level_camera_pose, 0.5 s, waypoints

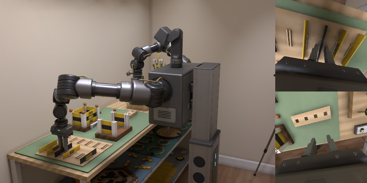R -9 537 2003, 0 100 0, 46 0 89, 37. L -411 682 1450, 0 100 0, -89 0 46, 21. Base. Camera 727, 0 25 97, 100 2 0
R498634751500600500546500589037 L397670613500600500411500546021 B500500500

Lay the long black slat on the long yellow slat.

L397672612500600500411500546000
